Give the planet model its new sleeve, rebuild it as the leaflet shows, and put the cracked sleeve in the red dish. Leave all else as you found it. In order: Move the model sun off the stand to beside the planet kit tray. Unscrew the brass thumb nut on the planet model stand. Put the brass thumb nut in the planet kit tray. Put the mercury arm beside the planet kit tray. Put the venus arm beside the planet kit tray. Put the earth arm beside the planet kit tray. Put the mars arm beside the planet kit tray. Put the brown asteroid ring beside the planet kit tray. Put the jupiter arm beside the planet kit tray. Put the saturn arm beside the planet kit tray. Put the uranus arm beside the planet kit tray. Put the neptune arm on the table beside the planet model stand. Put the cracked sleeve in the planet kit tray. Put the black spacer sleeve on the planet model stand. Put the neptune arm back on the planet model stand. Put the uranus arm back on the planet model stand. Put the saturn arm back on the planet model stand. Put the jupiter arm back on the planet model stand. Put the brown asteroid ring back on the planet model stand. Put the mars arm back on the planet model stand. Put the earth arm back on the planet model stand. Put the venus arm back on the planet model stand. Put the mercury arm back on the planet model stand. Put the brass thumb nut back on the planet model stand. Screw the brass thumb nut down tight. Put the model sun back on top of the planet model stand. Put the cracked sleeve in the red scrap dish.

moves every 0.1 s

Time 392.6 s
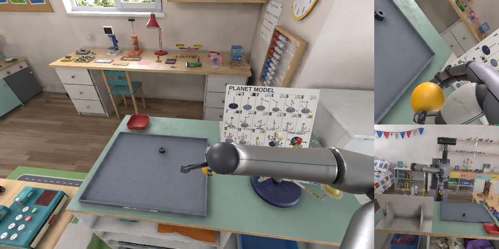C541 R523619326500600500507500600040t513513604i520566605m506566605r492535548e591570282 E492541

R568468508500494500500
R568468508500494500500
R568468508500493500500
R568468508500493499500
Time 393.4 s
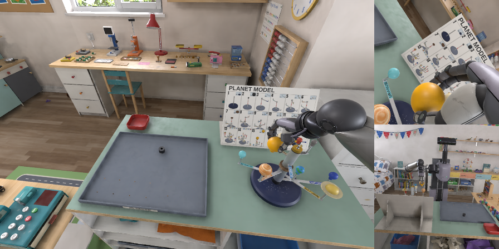C541 R573596332500600500492500600040t513513604i520566605m505566605r492536547e608580249 E492541

R562473507500494499500
R551481506500495500500
R534491504500496499500
R517496502
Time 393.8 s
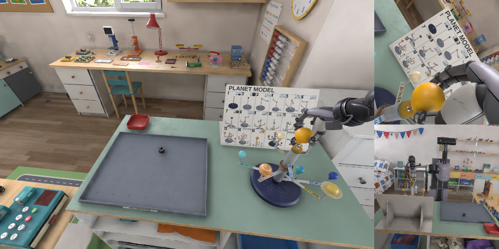C541 R590590334500600500485500599040t513513604i520566605m505566605r492536547e609580248 E492541

hold
hold
hold
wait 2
R498505499
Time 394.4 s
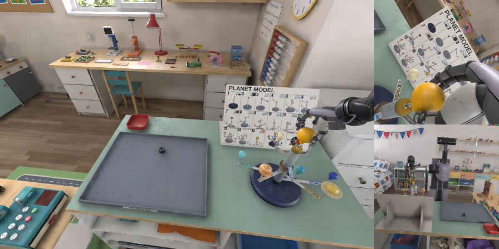C541 R591590334500600500485500599040t513513604i520566605m505566605r492536547e609580248 E492541

R498510499
R499513499
R499511499
R499507499
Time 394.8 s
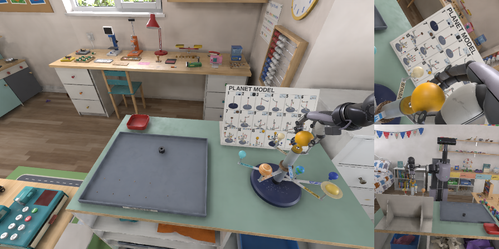C541 R591593334500600500485500599040t513513604i520566605m505566605r492536547e609582246 E492541

hold
hold
hold
R500500501
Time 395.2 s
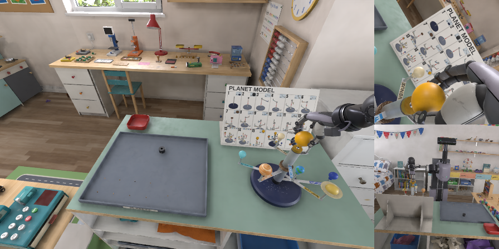C541 R591594334500600501485499599040t513513604i520566605m505566605r492536547e609582246 E492541

R499498502
R499500502
R499503501
R499504500
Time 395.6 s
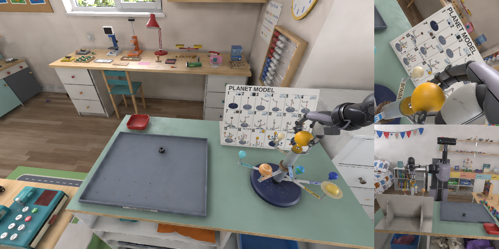C541 R590594335500600500485500599040t513513604i520566605m505566605r492536547e609582246 E492541

hold
hold
hold
R498503500
